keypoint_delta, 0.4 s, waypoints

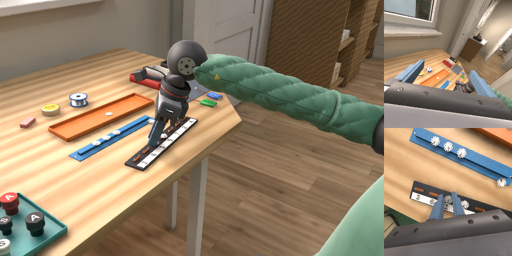R -71 454 780, -35 94 -2, -6 0 100, 19. L -247 78 641, 6 22 97, 99 -13 -4, 110. Camera 481, 2 48 88, 100 -5 0

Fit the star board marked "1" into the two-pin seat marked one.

R500501499501501486499501516 L500500500500500500500500500
